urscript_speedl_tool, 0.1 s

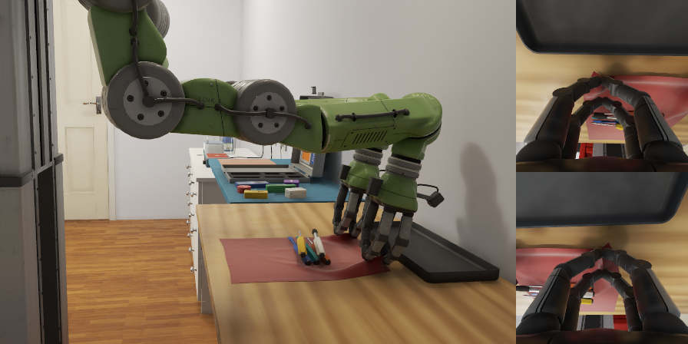R 225 282 844, -23 97 -3, 16 1 -99, 0, tips 18 -6 148, 18 7 147, -18 4 148, -18 -5 148. L 199 283 1006, -23 97 -3, 15 0 -99, 0, tips 18 7 148, 18 -8 148, -18 -4 148, -18 6 148. Base. Camera 312, 0 16 99, 100 -3 0

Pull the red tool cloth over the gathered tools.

speedl(in_tool([-0.032, -0.004, -0.035, 0.01, 0.07, 0.00]), a=5) # right
rq_move(255) # right
set_thumb([0.000, 0.000, 0.000]) # right
set_index([0.000, -0.010, -0.013]) # right
set_middle([0.000, -0.010, -0.020]) # right
set_ring([0.000, 0.010, -0.020]) # right
speedl(in_tool([-0.033, 0.005, -0.037, 0.00, 0.06, 0.00]), a=5) # left
rq_move(255) # left
set_thumb([0.000, -0.037, -0.033]) # left
set_index([0.000, 0.049, -0.054]) # left
set_middle([0.000, 0.046, -0.059]) # left
set_ring([0.000, -0.045, -0.053]) # left
set_base([0.000, 0.000, 0.00])
